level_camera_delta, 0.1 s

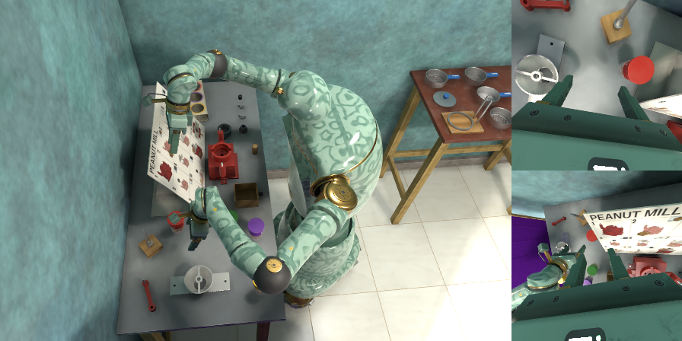R -238 924 761, -21 93 -31, -27 25 93, 40. L -194 1156 578, -34 94 -5, -16 -1 99, 84. Base. Camera 1259, 1 81 59, 100 -1 0

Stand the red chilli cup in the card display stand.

R500500500 L495491505500513500500
